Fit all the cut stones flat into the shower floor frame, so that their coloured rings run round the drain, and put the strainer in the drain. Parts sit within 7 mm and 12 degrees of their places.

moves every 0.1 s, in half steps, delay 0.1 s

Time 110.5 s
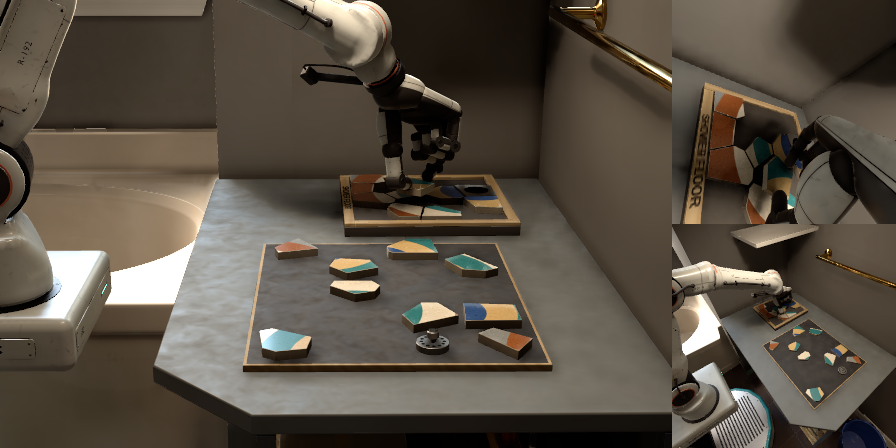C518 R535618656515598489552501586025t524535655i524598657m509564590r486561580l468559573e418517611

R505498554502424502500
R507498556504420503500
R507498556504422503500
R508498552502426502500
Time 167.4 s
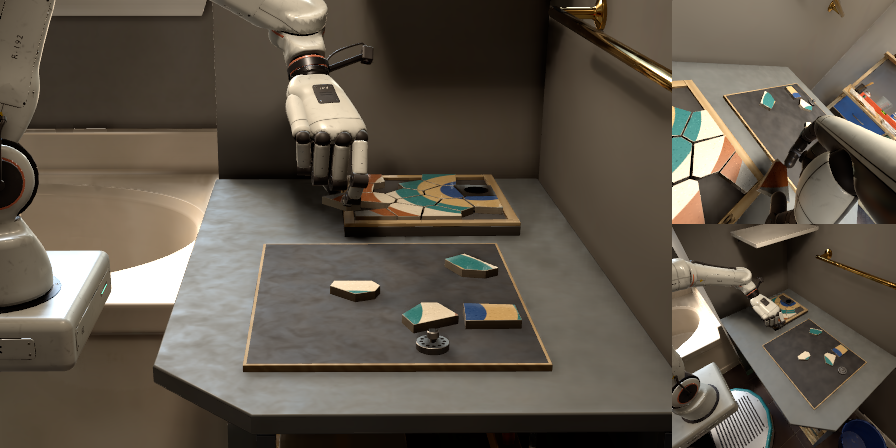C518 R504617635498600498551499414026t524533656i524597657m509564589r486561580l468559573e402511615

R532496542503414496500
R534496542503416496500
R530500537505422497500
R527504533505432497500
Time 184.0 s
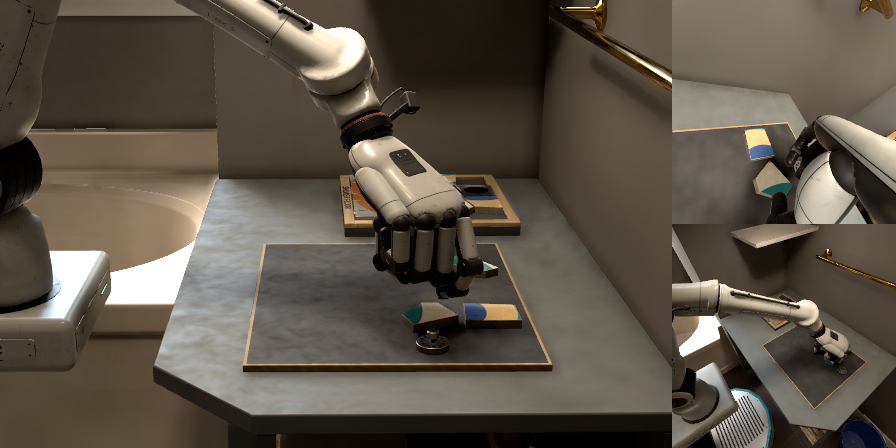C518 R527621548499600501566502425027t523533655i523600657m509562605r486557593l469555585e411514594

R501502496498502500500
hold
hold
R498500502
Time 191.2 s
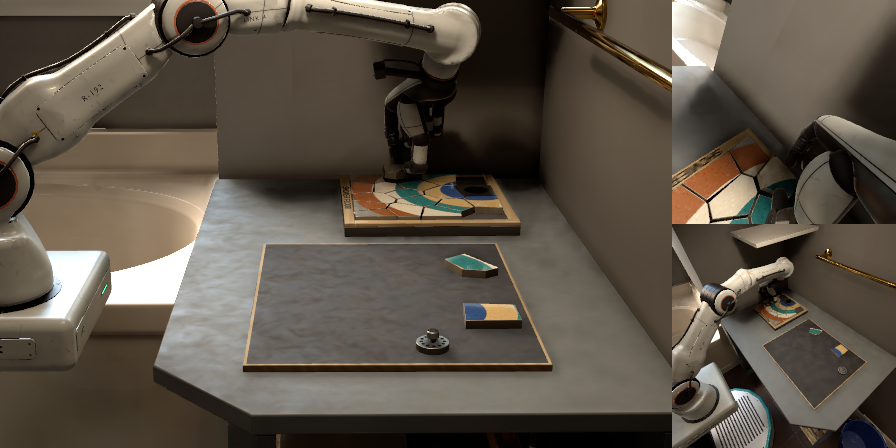C518 R532622692499600501471499596022t524538655i524597657m509564589r486560580l469560572e449547627

R498512498
R498508498
R498504500
hold
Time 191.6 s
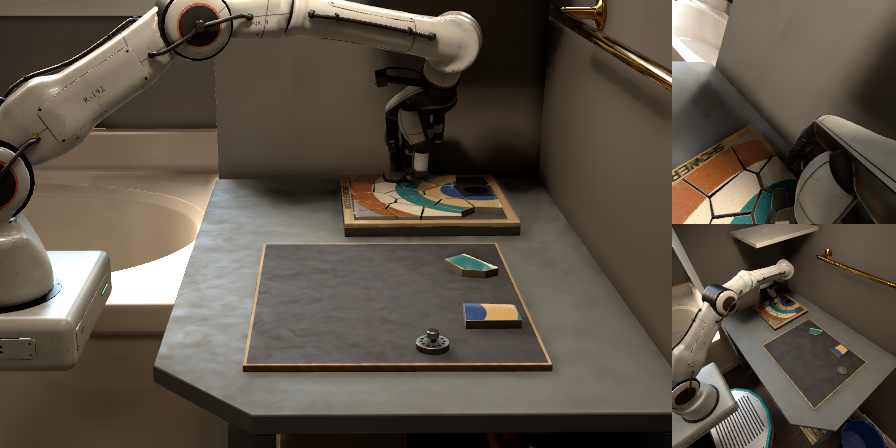C518 R532625692499600501471499596022t524538655i524597657m509564589r486560580l469560572e450547627

hold
R498496498
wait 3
R499496496
hold
hold
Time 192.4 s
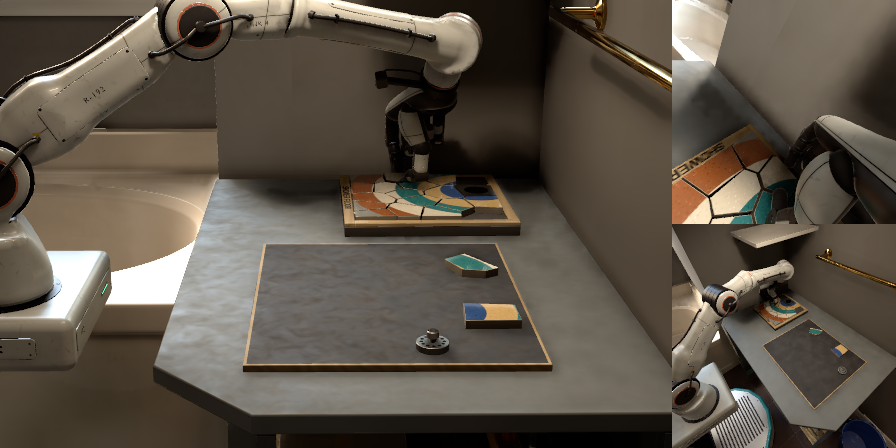C518 R532625692499600501471499596022t524538655i524597657m509564589r486560580l469560572e450547627

hold
Rt500507497i501492497
Rt500501500i500499500
Rt500499500i500501500
Rt500498500i500502500
Rm500500501r500500501l500500501
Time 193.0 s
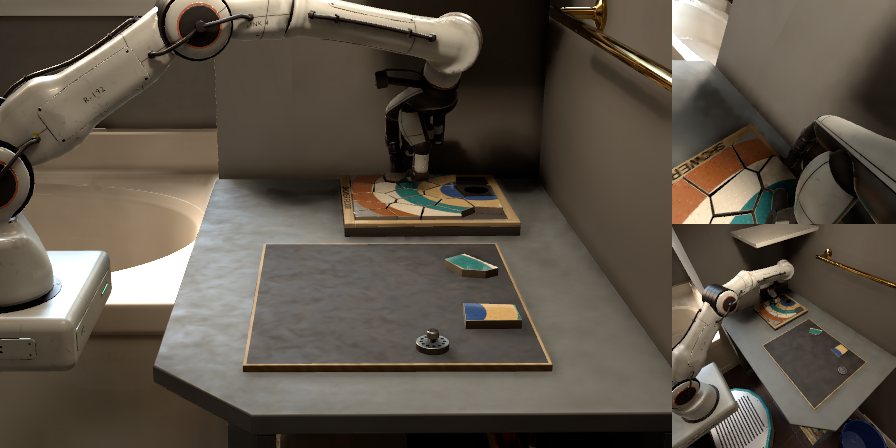C518 R532625692499600501471499596022t524537655i524597657m509564589r486560580l469560572e450547627

Rt500498500i500501500m500499507r500497504l500500504
Rm500499508r500498509l501497507
Rm500500508r500499506l502495506
Rm500500508r500499503l501497506
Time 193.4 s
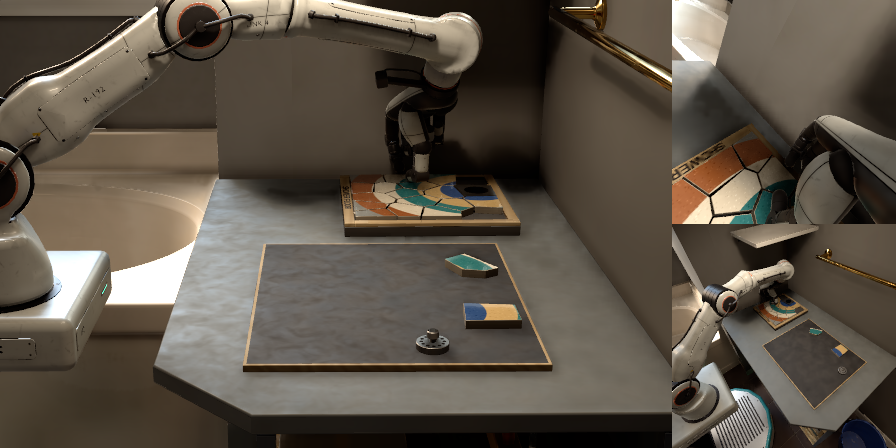C518 R532625692499600501471499596024t524535655i524599657m509563596r486557586l469558578e450547627

Rm500499507r500500503l501498504
Rm500499506
R498494498r500500503l500500502
R498488498r500500503l500501502
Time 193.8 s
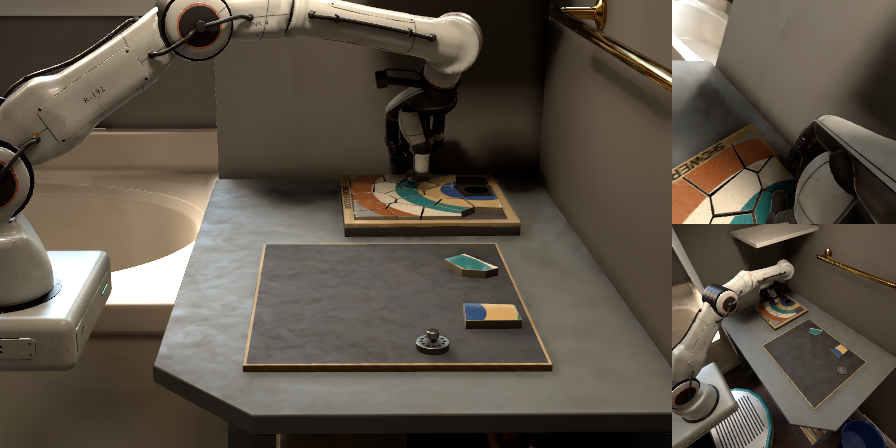C518 R532625692499600501471499596024t524535655i524599657m509562605r486557590l470555583e450547627

R499474492500502500500
R502460476500508500500r499500503
R506458448500518502500
R509474418500532502500r500500501
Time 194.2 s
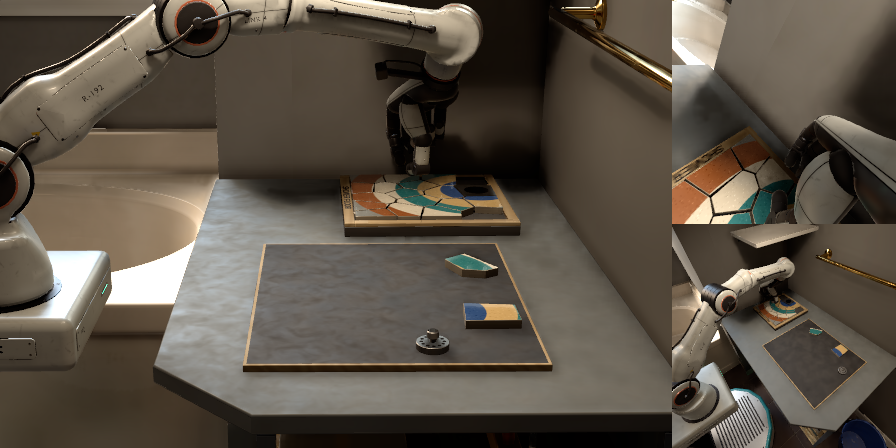C518 R533619688499600501475499597024t524535655i524599657m509562605r486557593l470556585e448543624

R515492393499540504500
R516498379499546506500
R519500371499548506500
R519496369501548506500
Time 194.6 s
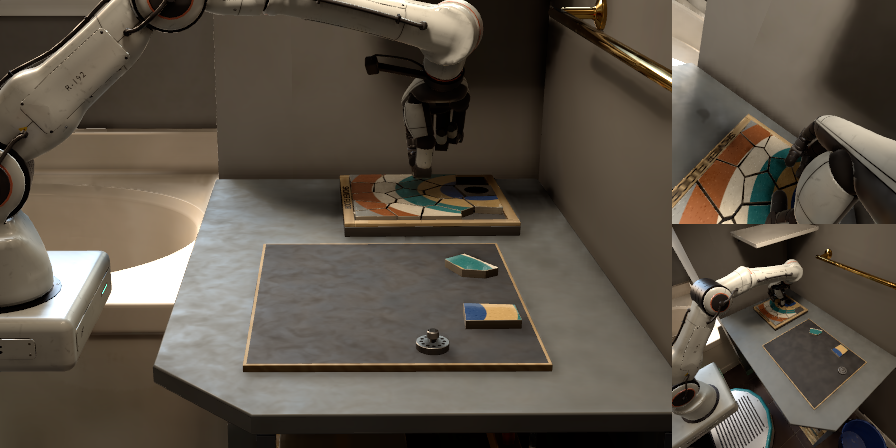C518 R536618665496600501507499600024t524535655i524599657m509562605r486557594l470556585e441532612

R519496369501548508500
R520498367500550510500
R519500369501550508500
R520498367501548506500
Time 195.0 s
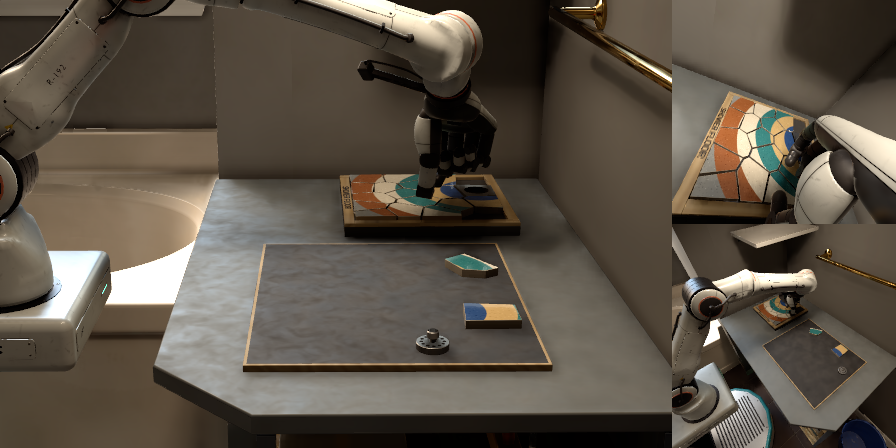C518 R540617637490599505543500590024t524535655i524599657m509562605r486557594l470556585e436528601

R517498369503548507500
R518498367503550505500
R516502375502546502500
R513508393500540502500
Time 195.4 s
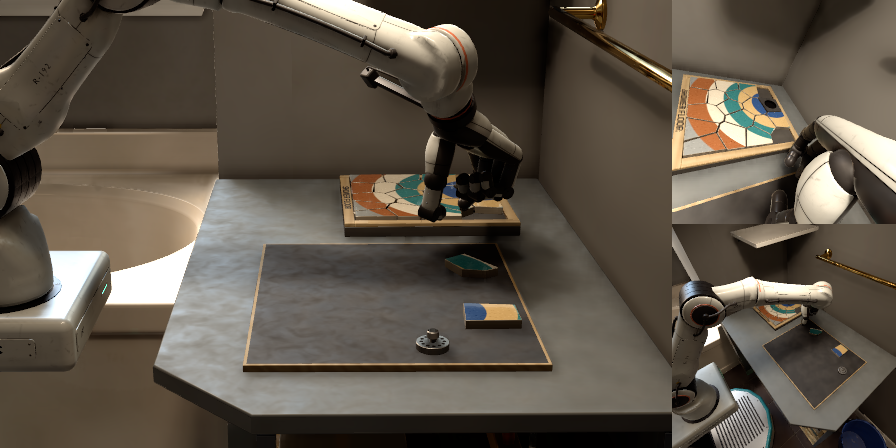C518 R544617609488598513573500568024t524535655i524599657m509562605r486557594l470556585e433526592

R511516419498530502500
R508522449496520499500
R503522470496510499500
R500512490
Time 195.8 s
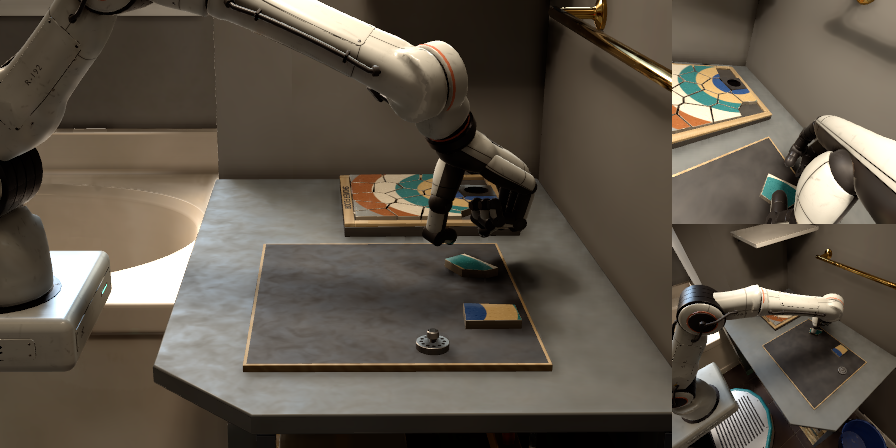C518 R547621593490598515585501552024t524535655i524599657m509562605r486557594l470556585e433527588

hold
hold
hold
hold
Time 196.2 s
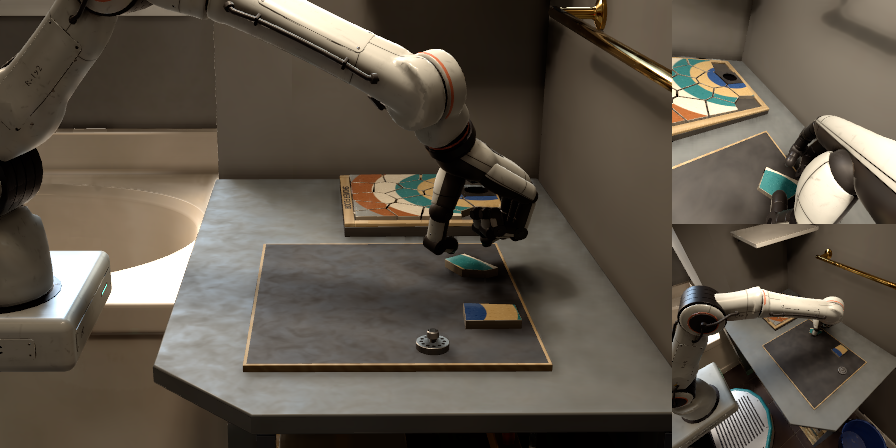C518 R547622593490598514585501552024t524535655i524599657m509562605r486557594l470556585e433527588

hold
R499498504
hold
hold
hold
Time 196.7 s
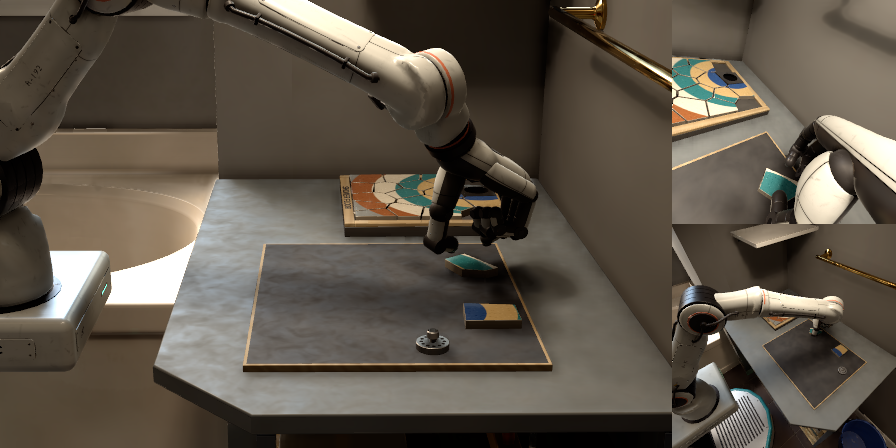C518 R547622593490598514585501552024t524535655i524599657m509562605r486557594l470556585e433527588

R496510497500502498500
R496520497
R498524500
R498520500
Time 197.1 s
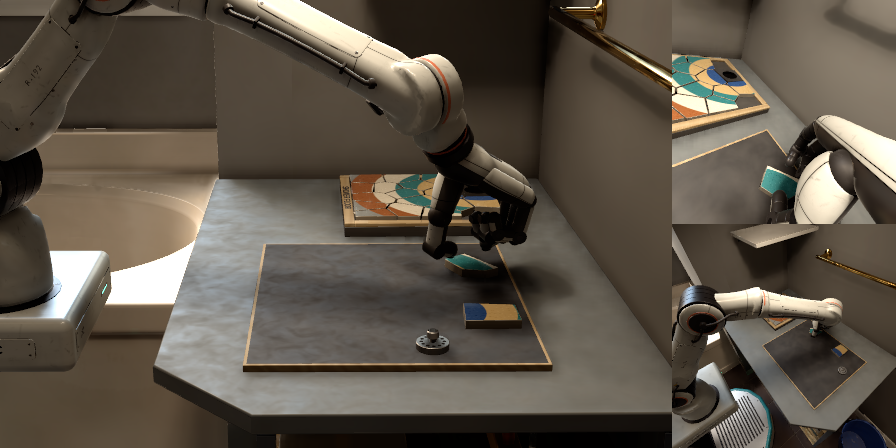C518 R547625593491598515586501551024t524535655i524599657m509562605r486557594l470556585e433527588

R498514500
R498506500
hold
hold
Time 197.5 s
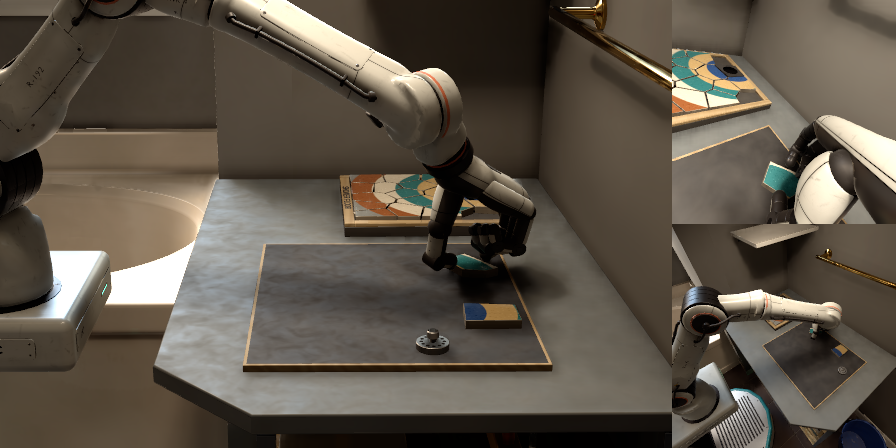C518 R547628593491598515586501551024t524535655i524599657m509562605r486557594l470556585e434528588

hold
Rt501506500i501494500
hold
Ri500494500
Rt499500499i500497499
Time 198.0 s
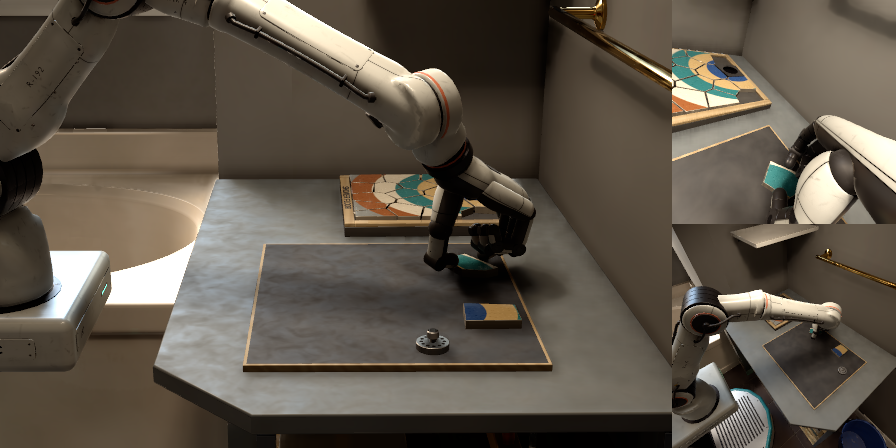C518 R547628593491598515586501551019t524538656i524595658m509562605r486557594l470556585e434528588

Rt500505497i501492496m500500497r500500497l500500497
Rt500511495i502488494m500499495r500500496l501500496
Rt501513495i502487494r500500496l501501496
Rt501515495i502486494m500500495r500500496l501501496
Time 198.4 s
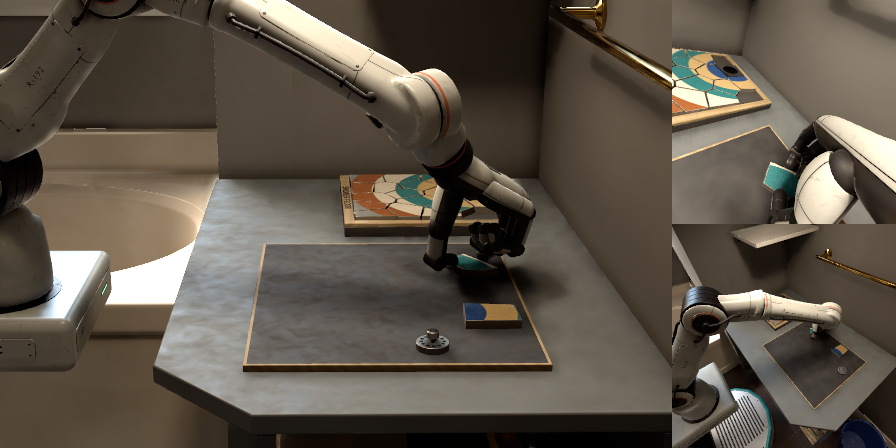C518 R547628593491598514586501551019t524537655i524594657m509561601r486557590l470556581e434528588

Rm500500495r500500496l501501496
Rr500500496
Rm500500496r500501496l500501497
R498492500m500500496r499501496l500501497
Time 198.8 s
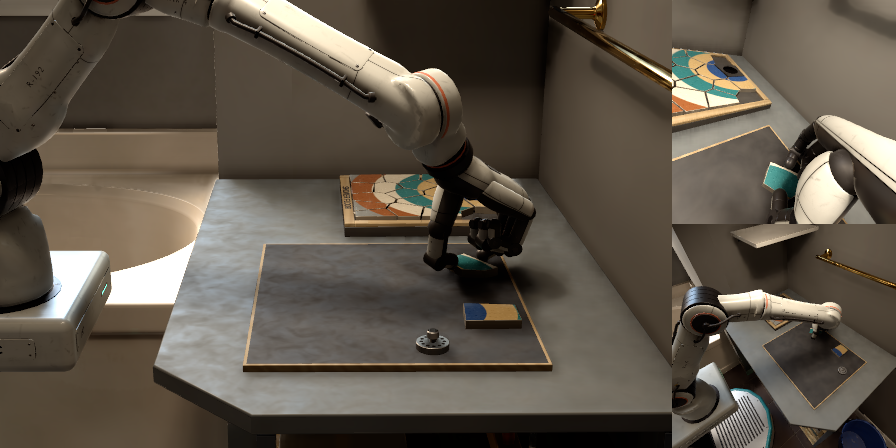C518 R547628593491598514586501551019t524537655i524594657m509562596r486557585l470557577e434528588

R498478500
R499462506500506500500m500501496r499501497l500501497
R502452512500516500500
R504456525500528500500
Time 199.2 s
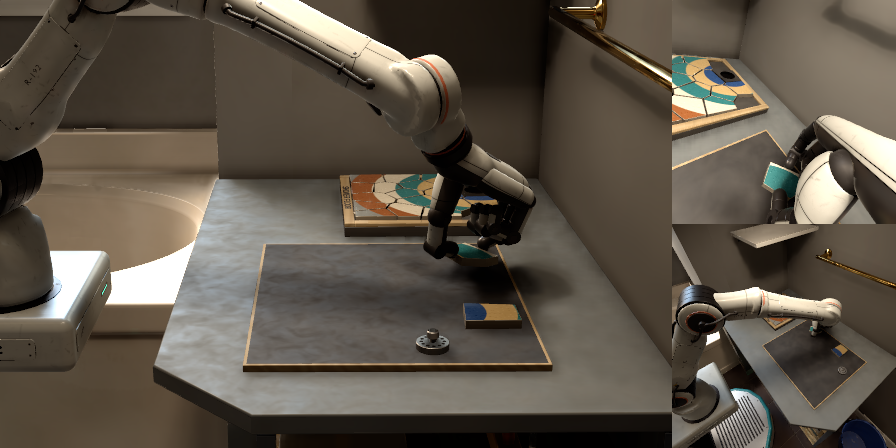C518 R547622594491598515589501546020t524537655i524594657m509563590r486558581l469559573e431525589

R506468535500544500500m500501498r500502499l500501499
R505484541500550500500
R505492541498548500500
R506496537498546498500r500502499
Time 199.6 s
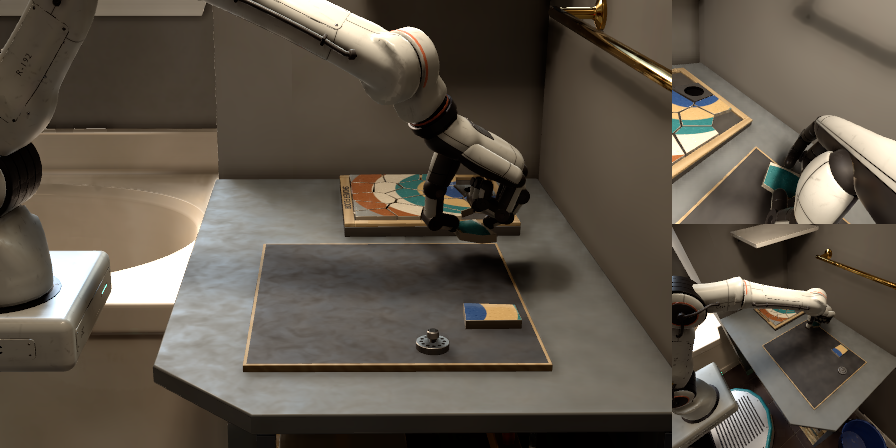C518 R549618602496598517599502514020t524537655i524594657m509564589r486560580l469560572e423519596

R507496534498542498500
R505498531498536500500
R505498529498534500500
R503500529498534500500
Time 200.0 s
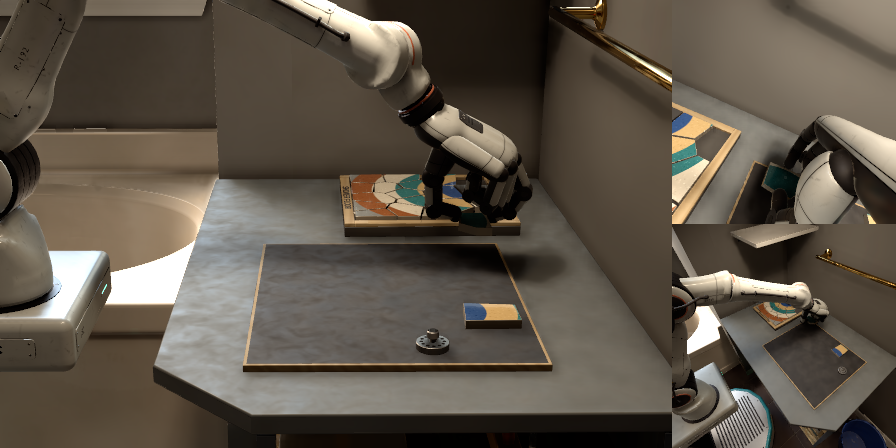C518 R551618609501598518599501484020t524537655i524594657m509564589r486561579l469560572e420517601

R503498529498532500500
R506498527498532500500
R505498529498536500500
R505498533498540500500
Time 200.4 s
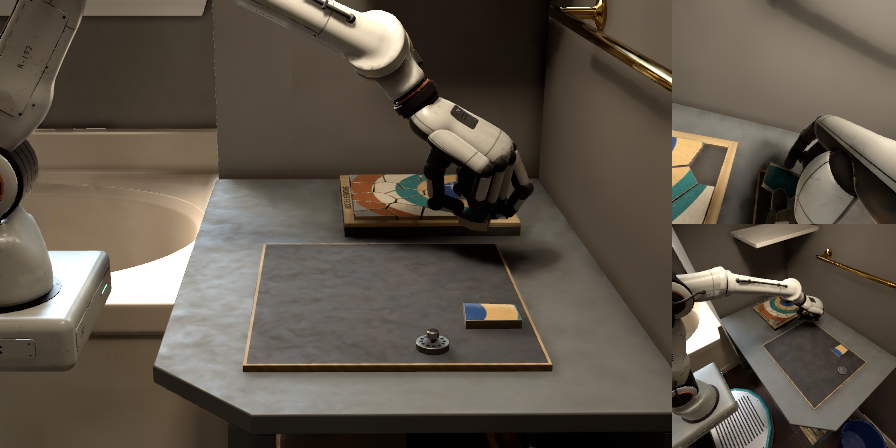C518 R552618615506598516591501459020t524537655i524594657m509564589r486561579l469560572e419517606

R506498537498546500500
R511500546498556502500
R513500555498564502500
R513500559498568502500
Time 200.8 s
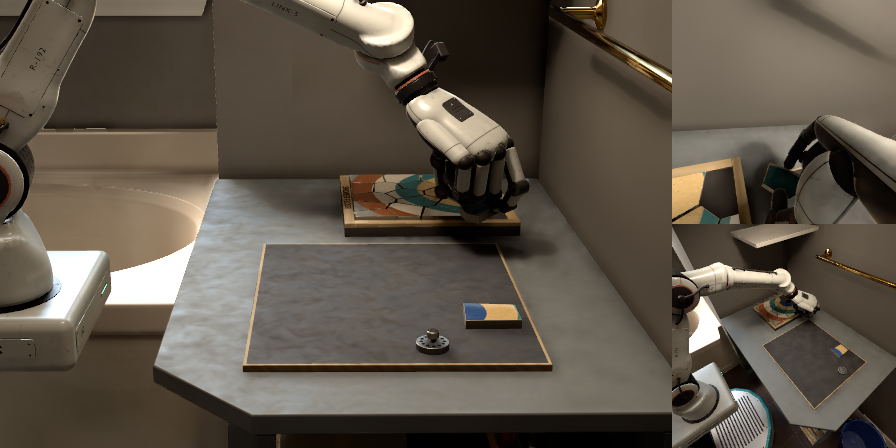C518 R555617625512598512568501426020t524537655i524594657m509564589r486561579l469560572e426521614

R511500558498570502500
R511500555498564502500
R510500550498558502500
R509502544500552502500
